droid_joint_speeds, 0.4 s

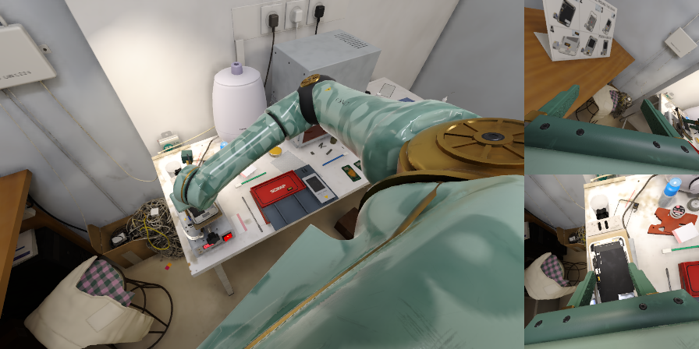R joints 74 38 -104 111 55 -89 -54, 482 -175 123, 53 -11 -84, -19 -98 0, 58. L joints -7 116 -82 135 -59 -86 28, 239 457 247, 91 -6 -41, 10 -93 36, 110. Torso joints 376. Base. Head -46 51. Camera 105 -54 656, 43 -45 -78, -72 -69 0

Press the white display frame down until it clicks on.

[-0.04, -0.02, -0.01, -0.07, -0.06, 0.07, -0.03, 0.47, 0.00, 0.00, 0.02, 0.00, 0.01, 0.02, -0.01, 0.00, -0.001, 0.000, 0.000, 0.000, 0.00, 0.00]
